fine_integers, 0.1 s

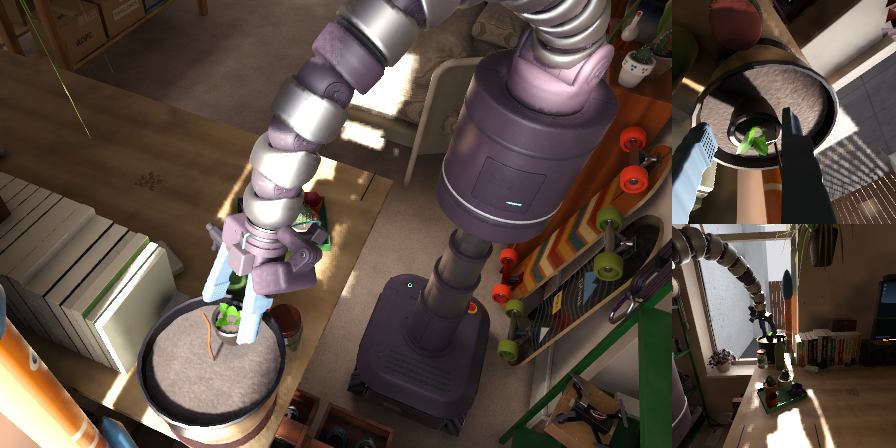R 662 -338 221, 37 -2 -93, 44 88 16, 87. Camera 990 -123 940, -63 -18 -75, -37 93 9
66173,-33818,22052,6779,26808,1032,8717

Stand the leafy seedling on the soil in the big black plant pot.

65664,-33837,24549,6781,26813,1039,9215
